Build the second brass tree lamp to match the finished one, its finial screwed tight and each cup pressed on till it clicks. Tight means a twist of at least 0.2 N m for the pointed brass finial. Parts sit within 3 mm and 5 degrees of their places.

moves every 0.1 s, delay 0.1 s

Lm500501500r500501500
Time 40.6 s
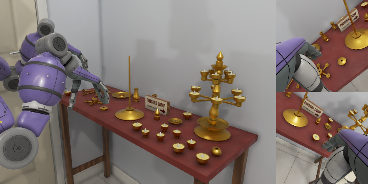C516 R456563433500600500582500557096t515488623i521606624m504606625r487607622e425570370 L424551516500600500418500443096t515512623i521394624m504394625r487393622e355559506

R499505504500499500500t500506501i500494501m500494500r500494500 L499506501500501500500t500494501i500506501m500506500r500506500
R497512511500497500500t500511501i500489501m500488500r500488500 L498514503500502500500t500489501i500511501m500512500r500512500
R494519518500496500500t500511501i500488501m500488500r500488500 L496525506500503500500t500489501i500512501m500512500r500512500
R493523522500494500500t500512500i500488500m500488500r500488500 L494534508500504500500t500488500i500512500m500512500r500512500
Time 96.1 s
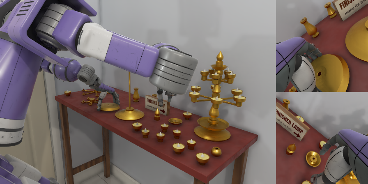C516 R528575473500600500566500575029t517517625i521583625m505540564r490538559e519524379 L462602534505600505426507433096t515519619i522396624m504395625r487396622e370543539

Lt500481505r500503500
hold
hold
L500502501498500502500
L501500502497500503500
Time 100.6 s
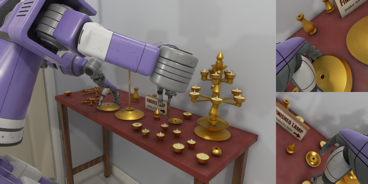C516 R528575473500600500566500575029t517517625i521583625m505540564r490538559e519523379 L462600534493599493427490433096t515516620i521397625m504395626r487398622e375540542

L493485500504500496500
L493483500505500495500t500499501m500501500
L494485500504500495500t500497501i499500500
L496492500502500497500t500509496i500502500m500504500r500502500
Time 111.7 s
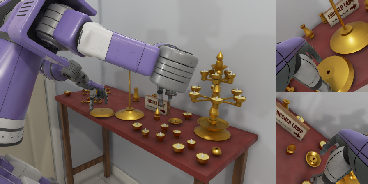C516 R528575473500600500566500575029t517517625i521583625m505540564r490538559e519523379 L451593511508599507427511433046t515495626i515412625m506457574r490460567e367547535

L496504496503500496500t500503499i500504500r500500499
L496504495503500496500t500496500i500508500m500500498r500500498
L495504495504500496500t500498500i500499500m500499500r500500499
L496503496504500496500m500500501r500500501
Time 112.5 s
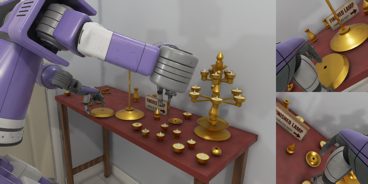C516 R528575473500600500566500575029t517517625i521583625m505540564r490538559e519523379 L448596508518597517429525435044t515493625i515413625m506456574r490460566e363550531

L500508499
L500508500e501500501
L500508500
L500507500
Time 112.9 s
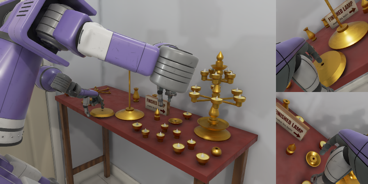C516 R528575473500600500566500575029t517517625i521583625m505540564r490538559e519523379 L448599508519597518429526435044t515493625i515413625m506456574r490460566e362551531

L499507500
L500505500
L499503500500500500500i500501500
hold
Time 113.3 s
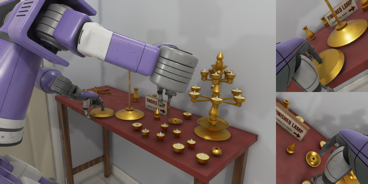C516 R528575473500600500566500575029t517517625i521583625m505540564r490538559e519523379 L448601508520596518429527435045t515493625i515411625m506456574r490460566e362552530

hold
L500502501t500499500i500505501
L501502501t500493500i500510501
L501502502t500490500i500513501
L501502502t499490500i500511500
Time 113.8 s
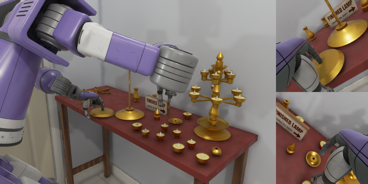C516 R528575473500600500566500575029t517517625i521583625m505540564r490538559e519523379 L448601508520596519429528435043t515492625i515412626m506456574r490460566e362552530

L501502502t500491500i501510500
L501503502t500503500
Li501510500
L500503501i501511500
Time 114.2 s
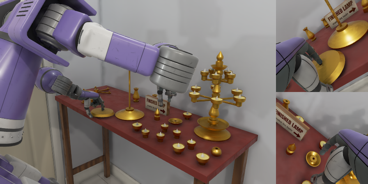C516 R528575473500600500566500575029t517517625i521583625m505540564r490538559e519523379 L449601508521596519429528435035t515487625i514416626m506456574r490460566e362552530

Lt500501500
Li501511500
Lt500501499
hold
Lt500501500
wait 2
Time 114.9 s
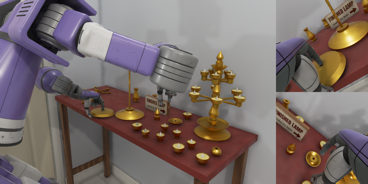C516 R528575473500600500566500575029t517517625i521583625m505540564r490538559e519523379 L450601509521596519429528435039t515492624i515419626m506456574r490460566e363551530

L499502500498500503500t500496500i501502499
L499500500497500504500t500491500i501507499m500500498r500500498
L500498501496500505500t500486499i501513498m500500497r500500497
L501496502495500505500t500486499i501514498m500500497
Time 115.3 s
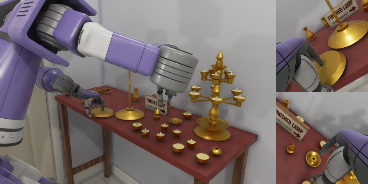C516 R528575473500600500566500575029t517517625i521583625m505540564r490538559e519523379 L449600509517597516428523434036t515489625i515420626m506456573r490460564e363551531

L502495503494500506500t500486498i501514498m500500497r500500497
L503494503494500507500t501491499i501507499m500500497r500500497
L503493503494500507500t500493499m500500497
L504492503494500506500t500495500i500502500m500500497r500499498
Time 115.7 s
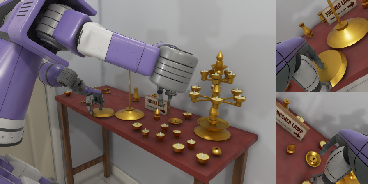C516 R528575473500600500566500575029t517517625i521583625m505540564r490538559e519523379 L450598509509599509427513433020t515479624i516432624m506456569r490460561e365549533

L503493503495500506500t500495500i500503500
L502495502495500505500t500495500i500505500e509493507
L502496502496500504500t500501501i499497502m500500507r500501506
L501497501498500503500t500499500i500498501r500501506
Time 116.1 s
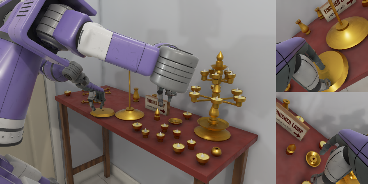C516 R528575473500600500566500575029t517517625i521583625m505540564r490538559e519523379 L451596510501600501426502432012t515473624i516436624m506457567r490459560e369547536

L501498500499500502500t499502501i499496501m500500503
Lt500501500m500500502
Lm500500501
hold
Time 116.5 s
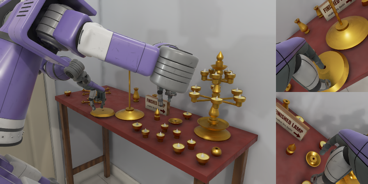C516 R528575473500600500566500575029t517517625i521583625m505540564r490538559e519523379 L451595510499600499426499432016t515475624i515431626m506457573r490460566e370546537

R500499500 L500499500
R500494500e497503499 L501494500e492505490
R501485501501500499500e492504499 L501486501500500499500e487507479
R501477501e490500500 L500478501501500499500e486504474
R500473500e490497501 L500474501e489500474
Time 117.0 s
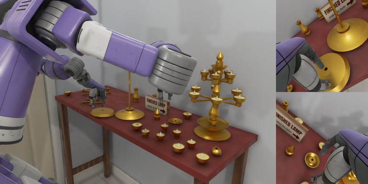C516 R529571473501600501566499575029t517517625i521583625m505540564r490538559e518524379 L451591510500600499426499432017t515475624i515431626m506457574r490460566e368548533

R500473500e490494502 L501473501e492497474
R500477500e490493502 L500477500e493495475
R500480500e489493502 L500480499e492494473
R499489500e486495502 L499488499e491494471
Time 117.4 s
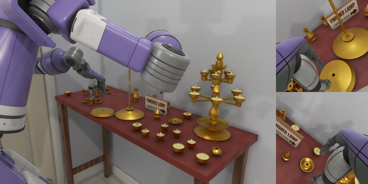C516 R529560473501600501566499575029t517517625i521583625m505540564r490538559e513521379 L451580511500600500426500432017t515475624i515431626m506457574r490460566e364547522

R499499499499501501500e487503502 L498497499500500501500e493501472
Re493507502 L498502499e496505482
hold
R500498500
